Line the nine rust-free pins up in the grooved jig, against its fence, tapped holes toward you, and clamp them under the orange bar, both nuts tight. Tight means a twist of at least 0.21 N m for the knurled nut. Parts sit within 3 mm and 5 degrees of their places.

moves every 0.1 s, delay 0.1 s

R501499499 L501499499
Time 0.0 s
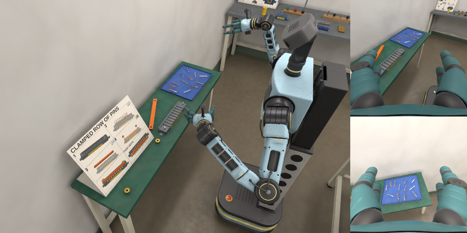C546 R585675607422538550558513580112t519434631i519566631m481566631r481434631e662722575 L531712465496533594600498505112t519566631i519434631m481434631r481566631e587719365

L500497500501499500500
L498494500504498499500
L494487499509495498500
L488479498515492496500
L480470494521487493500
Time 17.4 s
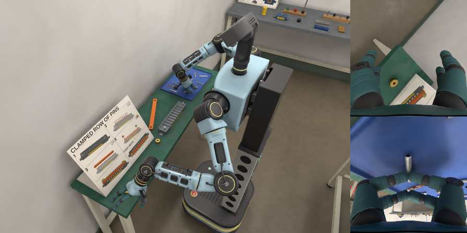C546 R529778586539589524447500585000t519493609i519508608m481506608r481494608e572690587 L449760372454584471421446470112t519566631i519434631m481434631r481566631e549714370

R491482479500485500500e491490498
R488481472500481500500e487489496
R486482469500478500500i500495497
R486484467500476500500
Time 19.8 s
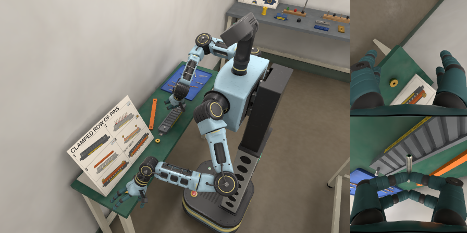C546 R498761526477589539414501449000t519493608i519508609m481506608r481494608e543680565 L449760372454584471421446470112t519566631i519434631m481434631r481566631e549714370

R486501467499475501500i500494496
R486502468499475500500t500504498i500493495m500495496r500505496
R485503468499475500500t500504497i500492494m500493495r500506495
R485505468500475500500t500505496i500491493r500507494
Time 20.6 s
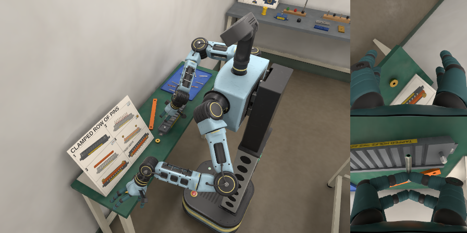C546 R488765507461589523449500414000t519493609i519508609m481505608r481495608e537681556 L449760372454584471421446470112t519566631i519434631m481434631r481566631e549714370

R499509494
Rt500506496i500491493m500493495r500508495
Rt500504497i500494495m500496497r500505497
Rt500503498i500495496m500497498r500504498
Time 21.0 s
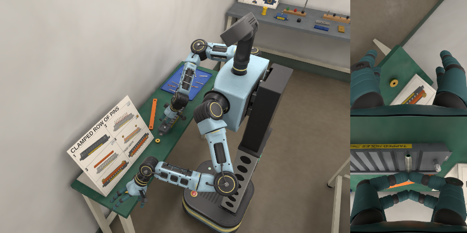C546 R487767505460589521453500412000t519493609i519508609m481505608r481494608e537682555 L449760372454584471421446470112t519566631i519434631m481434631r481566631e549714370

hold
hold
R503508501
R504516502
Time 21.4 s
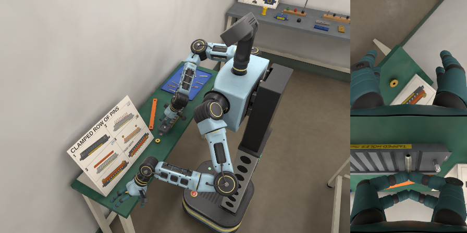C546 R487768505460589521453500412000t519493609i519508609m481506608r481494608e537682555 L449760372454584471421446470112t519566631i519434631m481434631r481566631e549714370

R504518502
R502515502
R499508502
R498504502
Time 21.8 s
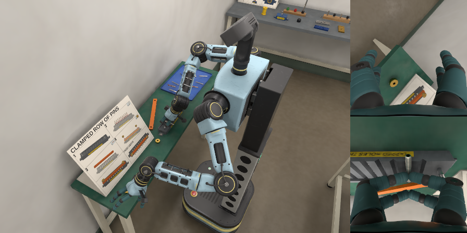C546 R488773506460589521453500412000t519493609i519508609m481506608r481494608e537685555 L449760372454584471421446470112t519566631i519434631m481434631r481566631e549714370

R498501502
hold
hold
hold
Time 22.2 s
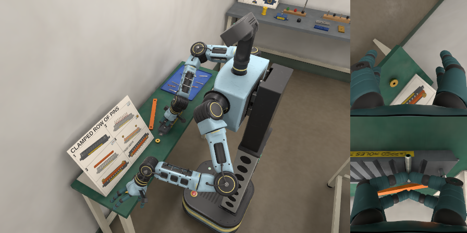C546 R487773506460589521453500412000t519493609i519508609m481506608r481494608e537686554 L449760372454584471421446470112t519566631i519434631m481434631r481566631e549714370

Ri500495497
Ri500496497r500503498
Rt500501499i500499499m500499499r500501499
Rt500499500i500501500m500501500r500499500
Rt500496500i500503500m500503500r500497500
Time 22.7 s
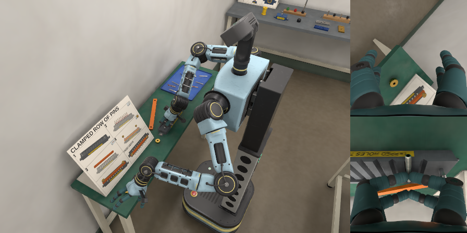C546 R487773506460589521453500412000t519493609i519508609m481506608r481494608e537686554 L449760372454584471421446470112t519566631i519434631m481434631r481566631e549714370

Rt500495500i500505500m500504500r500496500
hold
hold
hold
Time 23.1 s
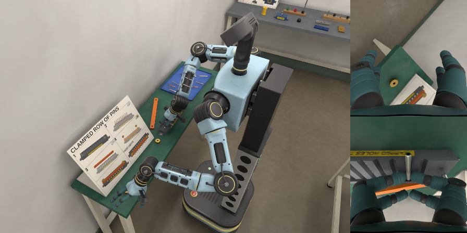C546 R487773506460589521453500412006t519489609i519511608m481510609r481491609e537686555 L449760372454584471421446470112t519566631i519434631m481434631r481566631e549714370

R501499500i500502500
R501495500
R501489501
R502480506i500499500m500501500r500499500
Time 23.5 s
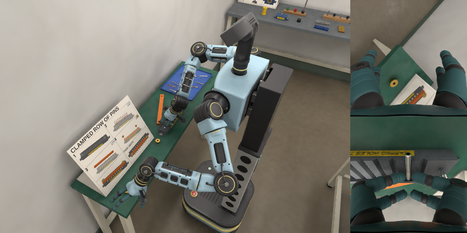C546 R487773506460589521453500412009t519488609i519513608m481511609r481490609e537685555 L449760372454584471421446470112t519566631i519434631m481434631r481566631e549714371

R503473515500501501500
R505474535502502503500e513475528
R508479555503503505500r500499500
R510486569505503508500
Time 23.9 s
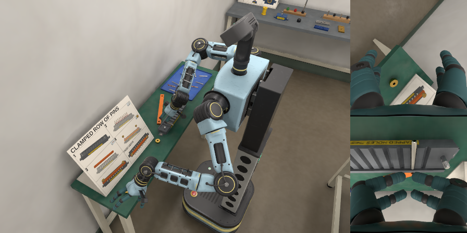C546 R487766510459589521453500412008t519488609i519512608m481511609r481489609e539681559 L449760372454584471421446470112t519566631i519434631m481434631r481566631e549714370

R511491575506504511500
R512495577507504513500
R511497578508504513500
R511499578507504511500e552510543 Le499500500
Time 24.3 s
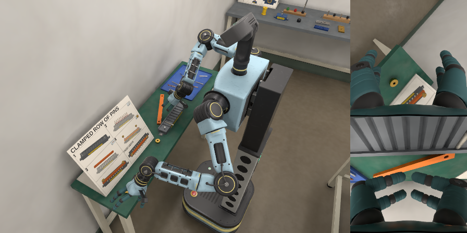C546 R490762533451583528450499414008t519488609i519512608m481511609r481488609e549675573 L449760372454584471421446470112t519566631i519434631m481434631r481566631e549714370

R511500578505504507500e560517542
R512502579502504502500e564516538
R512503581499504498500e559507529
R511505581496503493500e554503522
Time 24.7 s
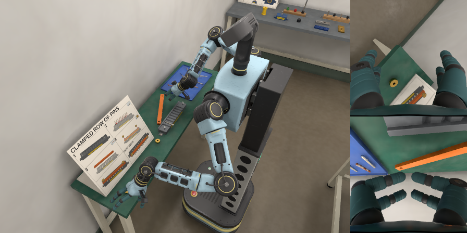C546 R494762560446577535446500416008t519488609i519512608m481511609r481488609e571679588 L449760372454584471421446470112t519566631i519434631m481434631r481566631e549715370

R510506580494503490500
R509507579492503488500
R509508578492504488500e523497506
R508510572493504491500e514503503
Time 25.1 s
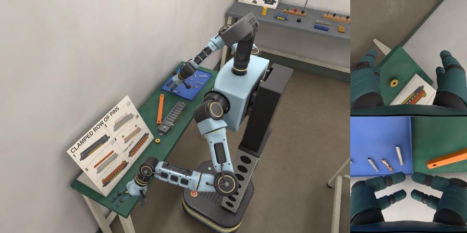C546 R497765582454583532444500417008t519488609i519512608m481511609r481488609e582678592 L450760372454584471421446470112t519566631i519434631m481434631r481566631e549715370

R508512563495503494500
R507514547497502496500
R505513531
R503509516
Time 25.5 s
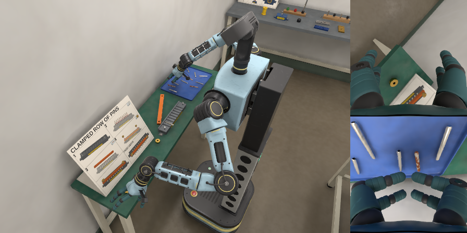C546 R500769603463589527441500419008t519488609i519512608m481511609r481488609e585679592 L449760372454584471421446470112t519566631i519434631m481434631r481566631e549714371

hold
hold
hold
hold
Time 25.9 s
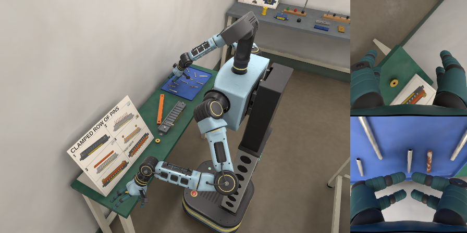C546 R500771607464589527440500420008t519488609i519512608m481511609r481488609e585681592 L450760372454584471421446470112t519566631i519434631m481434631r481566631e549714371

R500511499500502500500
R499521499500503500500
R499524499
R500519499
R501511499
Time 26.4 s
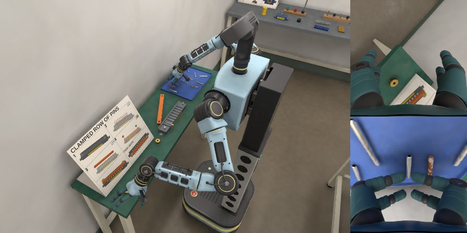C546 R500776607464589528439500421008t519488609i519512608m481511609r481488609e582683591 L450760372454584471421446470112t519566631i519434631m481434631r481566631e549714371

hold
hold
hold
hold
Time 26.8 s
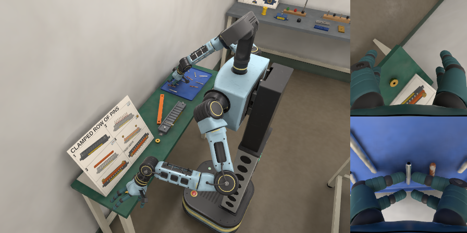C546 R500779607465589528438500421008t519488609i519512608m481511609r481488609e582685591 L450760372454584471421446470112t519566631i519434631m481434631r481566631e549713371

Rt500505500i500496500m500495500r500505500
Ri500496500
Rt500505500i500496500
Rt500505500i500496501m500495500r500505500
Rt500501500i500499500m500499500r500501500
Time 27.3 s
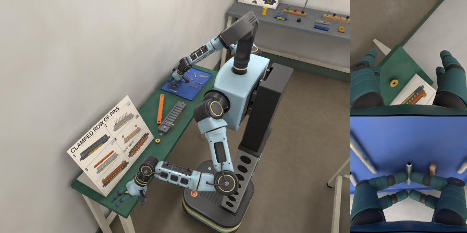C546 R500779607465589528438500421000t519493609i519509609m481507609r481492609e582685591 L449760372454584471421446470112t519566631i519434631m481434631r481566631e549713371

Rt500502498i500497497m500497497r500503497
hold
Rt500503498i500495497m500496497r500505497
R501499500m500496498
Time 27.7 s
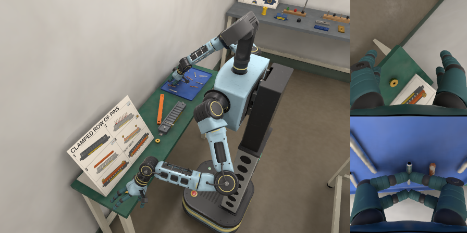C546 R500779607465589528438500421000t519494609i519508608m481506608r481494608e582685591 L449760372454584471421446470112t519566631i519434631m481434631r481566631e549714371

R501496500i500494497m500495497r500505497
R500493499m500495497
R500488493
R499484486
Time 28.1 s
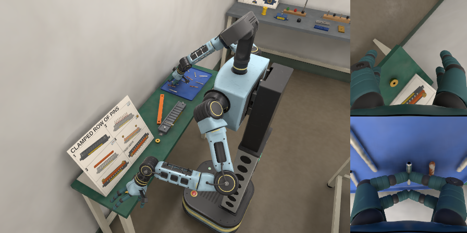C546 R500778607465589528438500421000t519493609i519508609m481506608r481494608e582684591 L449760372454584471421446470112t519566631i519434631m481434631r481566631e549714371

R498481475500499501500
R497480465500498500500
R497481459500498500500
R496483456500498500500t500505497i500494496m500494497r500506497e493492499
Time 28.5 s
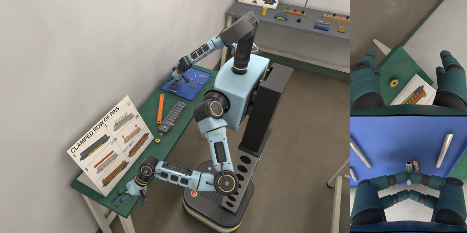C546 R499772599464589527439500421000t519493609i519508609m481506608r481494608e583682592 L450760372454584471421446470112t519566631i519434631m481434631r481566631e549714371

R496485454500498500500t500505496i500493494m500493495r500507495
R496487453500498500500t500506496i500491494m500492495
R496488452500497500500t500506495i500490492m500491493r500509493
R496489452i500491493m500493494r500508494
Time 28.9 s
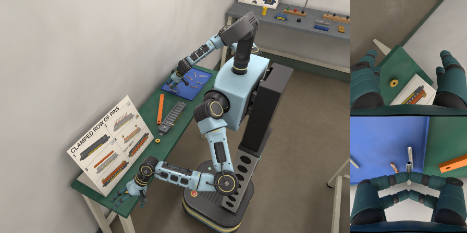C546 R497767583463589527441500419000t519494609i519508609m481505608r481494609e580680591 L449760372454584471421446470112t519566631i519434631m481434631r481566631e549714371

R496490452500497500500t500504497i500495496m500496497r500504497
R497491452
R497492451500498500500e477499491
R497492452500498500500i500494496
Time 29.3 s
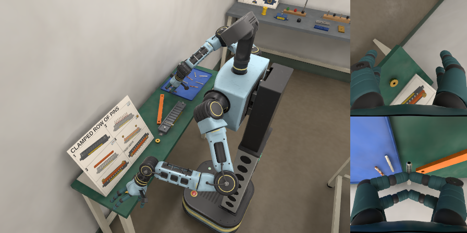C546 R496764569463589526443500418000t519494609i519508609m481506608r481494609e576680590 L449760372454584471421446470112t519566631i519434631m481434631r481566631e549714371

R496493452500497500500
R496493452
R496494452499497500500
R496495451
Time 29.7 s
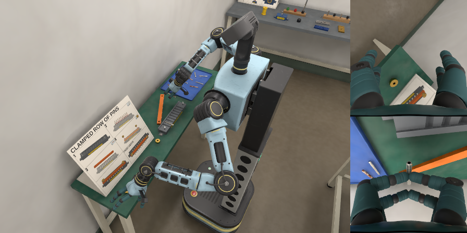C546 R494762552462589525445500416000t519494609i519508609m481506608r481494609e566681585 L449760372454584471421446470112t519566631i519434631m481434631r481566631e549713371

R497496451499497500500
R496496451e471505479
R497497451500497501500e471505477
R496497452e471504475
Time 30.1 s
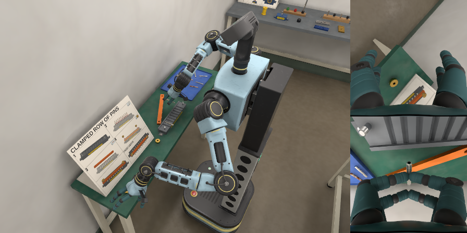C546 R492761539462589524447500415000t519494609i519508609m481506608r481494609e559682581 L449760372454584471421446470112t519566631i519434631m481434631r481566631e549714371

R496498452500497501500
R496499451
R497501451499498500500
R497502451499497500500
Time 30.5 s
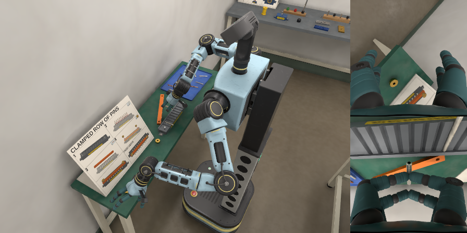C546 R490761523461589523449500414000t519494609i519508609m481506608r481494609e550684573 L449760372454584471421446470112t519566631i519434631m481434631r481566631e549713371

R497504452
R497506453500497500500
R497509457e481510466
R498511463500498500500i500494495r500505496
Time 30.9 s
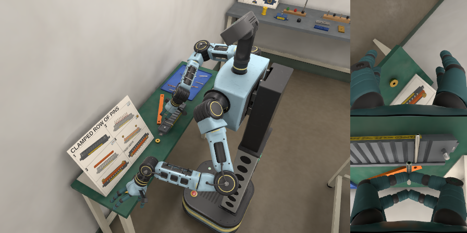C546 R488763506461589522452500412000t519494609i519508609m481506608r481494609e541689560 L449760372454584471421446470112t519566631i519434631m481434631r481566631e549713371

R499512474i500492494m500494496r500506495
R500511485t500505496i500491493m500493495r500507494
R501508493t500504497i500492494m500494496r500506496
Rt500503498i500494496m500496497r500504497
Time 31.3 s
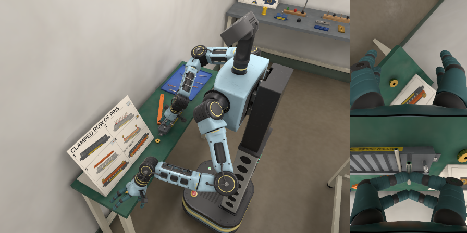C546 R487767500460589522453500412000t519494609i519508609m481505608r481494608e538691554 L449760372454584471421446470112t519566631i519434631m481434631r481566631e549714371

hold
hold
hold
R501509500
R501517501
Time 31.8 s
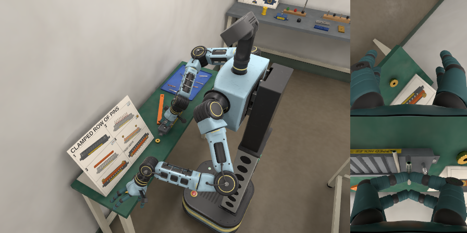C546 R487767499460589521453500412000t519494609i519508609m481506608r481494609e538692554 L449760372454584471421446470112t519566631i519434631m481434631r481566631e549714371

R501520501
R501516501
R499509501i500494495
R498504502
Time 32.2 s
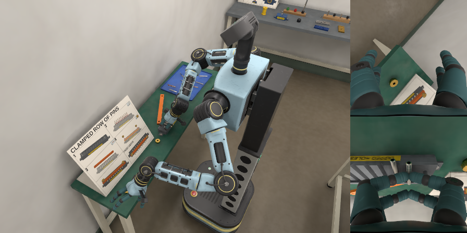C546 R487773500460589522453500412000t519493609i519508609m481506608r481494609e538694553 L449760372454584471421446470112t519566631i519434631m481434631r481566631e549714371

hold
hold
Rt500504497i500493495m500495496r500506496
Rt500505497i500492494m500494495r500507495
Rt500506496i500491493m500492494r500508494
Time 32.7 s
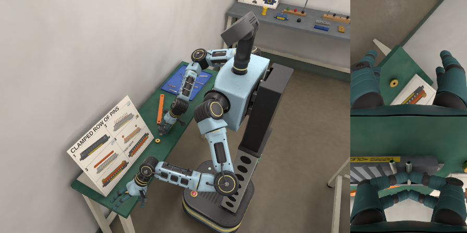C546 R487773500460589521453500412000t519493609i519508609m481505608r481494609e539695552 L450760372454584471421446470112t519566631i519434631m481434631r481566631e549714371

Ri500490492r500509494
R501500500t500507495i500489491m500491493r500510493
hold
Rr500509493
R501499501
hold
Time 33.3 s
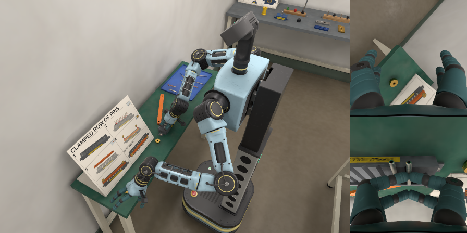C546 R487774500460589521453500412000t519493609i519508609m481505608r481495608e539695552 L449760372454584471421446470112t519566631i519434631m481434631r481566631e549714371

Rt500505497i500493495m500494496r500506496
Rt500501499i500498499m500499499r500501499
Rt500498500i500502500m500503500r500497500
Rt500496500i500504500m500505500r500495500
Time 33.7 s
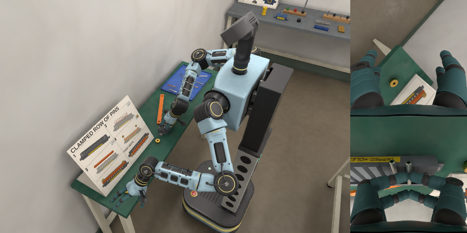C546 R487773500460589521453500412000t519493609i519508609m481506609r481494609e539695552 L449760372454584471421446470112t519566631i519434631m481434631r481566631e549714371

Rt500495500i500505500m500506500r500494500
Rt500496500i500503500
Ri500502500
Rm500501500
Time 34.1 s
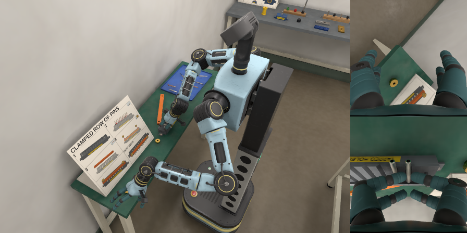C546 R487773500460589521453500412006t519489609i519511609m481511609r481489609e539695552 L449760372454584471421446470112t519566631i519434631m481434631r481566631e549714371

R501498500
R500494500i500501501m500499500r500501500
R500487503
R501479508
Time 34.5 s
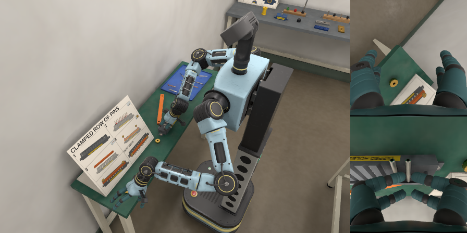C546 R487772500460589521453500412008t519488609i519512609m481512609r481488609e539694553 L449760372454584471421446470112t519566631i519434631m481434631r481566631e549714371

R504473519500501501500
R510475539501502503500
R516481557503503505500i500499500
R519487569504503507500m500501500r500499500e531481550
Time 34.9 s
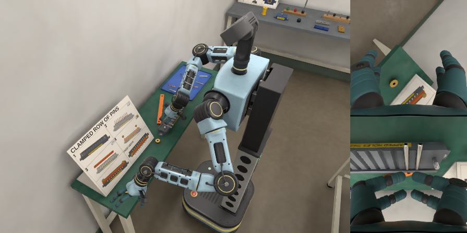C546 R488765507459588522452500412008t519488609i519513609m481511609r481489609e540691558 L449760372454584471421446470112t519566631i519434631m481434631r481566631e549714371

R521492575506503509500e537482550
R522495576507503511500e541483547
R522497577507504512500
R522498576507504511500
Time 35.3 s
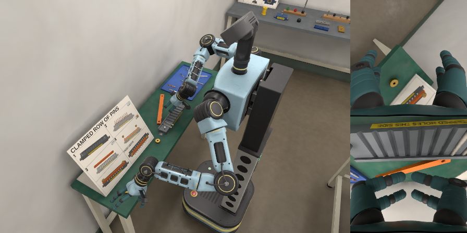C546 R495762533450581530449500414007t519488609i519512609m481512609r481488609e555684578 L449760372454584471421446470112t519566631i519434631m481434631r481566631e549714371

R522500577505504509500
R522501577504504505500
R522502577501504502500e565494529
R522503577499504497500e567498523
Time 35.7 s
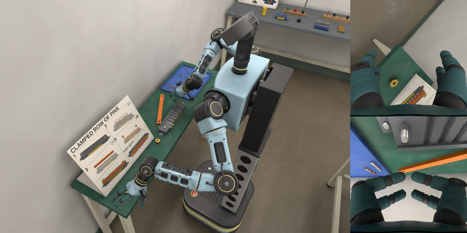C546 R501762555445576535446500416007t519488609i519512609m481512609r481488609e569682587 L449760372454584471421446470112t519566631i519434631m481434631r481566631e549714371

R521504577496504494500e566496518
R521505578494503491500
R520505578493503489500
R520507577492503489500e536495503
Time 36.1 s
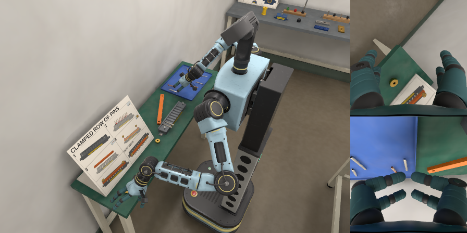C546 R509765582453582533443500418007t519488609i519512609m481512609r481488609e593679593 L450760372454584471421446470112t519566631i519434631m481434631r481566631e549714371

R519508575493504490500
R518511569494503492500
R515512559496503495500
R511513542
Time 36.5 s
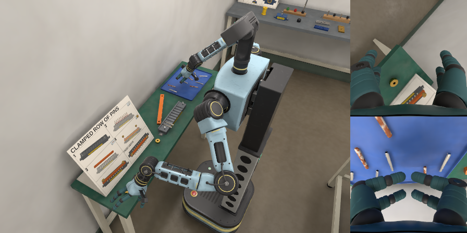C546 R514768602462588528440500420007t519488609i519512609m481512609r481488609e599679594 L450760372454584471421446470112t519566631i519434631m481434631r481566631e549714371

R508512526
R505508513
hold
hold
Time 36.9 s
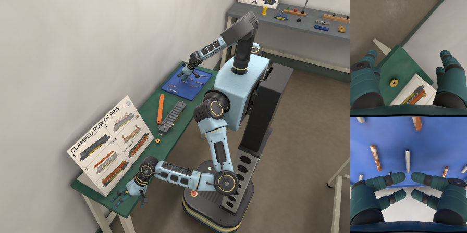C546 R517771611463589527439499420007t519488609i519512609m481512609r481488609e600679594 L449760372454584471421446470112t519566631i519434631m481434631r481566631e549714371

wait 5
R500499499
hold
hold
hold
R497510502500501500500
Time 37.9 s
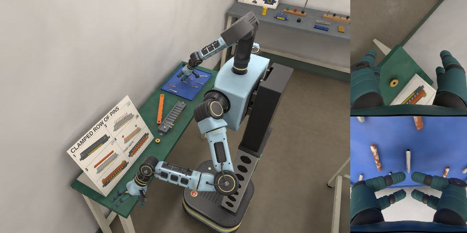C546 R516771611464589528439500421007t519488609i519512609m481512609r481488609e600680594 L449760372454584471421446470112t519566631i519434631m481434631r481566631e549714371

R493520505
R493523505
R495519503500501500500
R499511501
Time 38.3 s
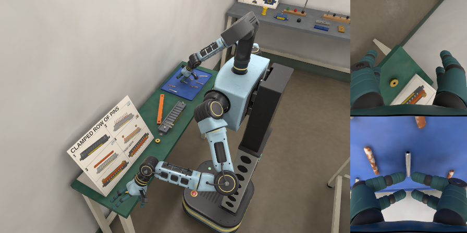C546 R515776612464589528439500421007t519488609i519512609m481512609r481488609e596682593 L450760372454584471421446470112t519566631i519434631m481434631r481566631e549714371

R500505500
hold
hold
hold
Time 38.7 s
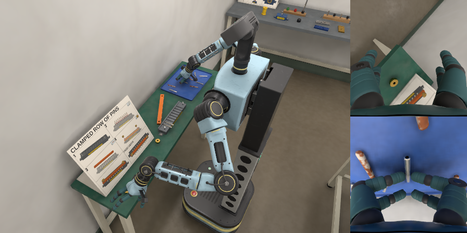C546 R514779612464589528438500421007t519488609i519512609m481512609r481488609e594683593 L450760372454584471421446470112t519566631i519434631m481434631r481566631e549714371

Rt500505500i500495500m500495500r500505500
hold
Rt500505500i500495500r500505500
Rt500500499i500500499m500495500r500505500
Rt500502498i500498498m500499499r500502499
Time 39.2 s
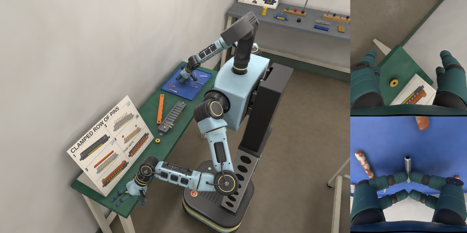C546 R514779612464589528438500421000t519492610i519508610m481508609r481492609e594683593 L450760372454584471421446470112t519566631i519434631m481434631r481566631e549714371

Rt500503497i500495496m500497497r500503497
Rt500503498i500495497m500498497
Rt500502499
R501499500t500503499m500497498
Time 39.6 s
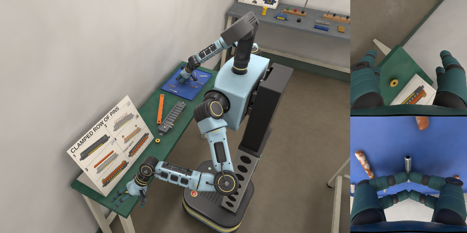C546 R514779612464589528438500421000t519493608i519508609m481507608r481494608e594683593 L449760372454584471421446470112t519566631i519434631m481434631r481566631e549714371

R501496500i500495497r500503498
R501491498
R499485490500499500500t500503498
R496481479m500497498
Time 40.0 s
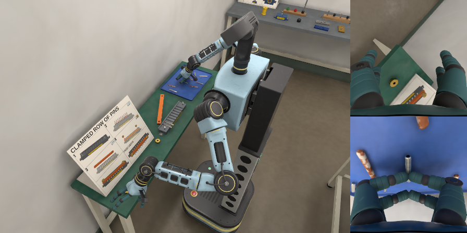C546 R514778612464589528438500421000t519493609i519507609m481506607r481494608e595683593 L449760372454584471421446470112t519566631i519434631m481434631r481566631e549714371

R493478465500498500500e500490501
R490477453500498500500i500494497m500496498r500504498
R489478444500497500500
R488481440500497500500t500504497i500493495m500495497r500505497
